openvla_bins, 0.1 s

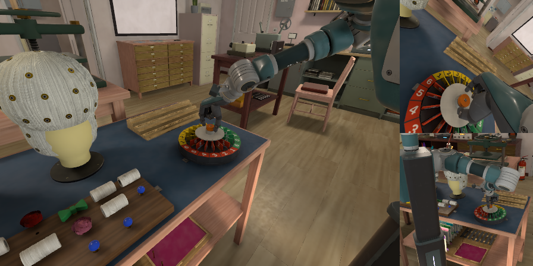R 35 -27 692, -4 87 50, -69 -38 61, 26, tips 15 18 124, 15 75 125, 6 44 74, -10 40 64, -22 40 59. Base. Camera 414, 4 -87 -50

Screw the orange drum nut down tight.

128 128 127 129 98 110 69 128 128 128 128 128 128 128 128 128 128 129 129 129 127 129 128 128 128
